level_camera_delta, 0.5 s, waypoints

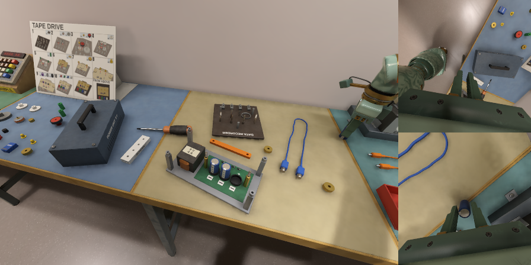R 496 382 419, -1 100 1, 70 0 72, 31. L -361 130 235, 0 100 0, 0 0 100, 12. Base. Head 0 43. Camera 1254, 0 68 73, 100 0 0

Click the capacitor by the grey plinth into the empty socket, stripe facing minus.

R500474500500500500469 L500500500 B500500500
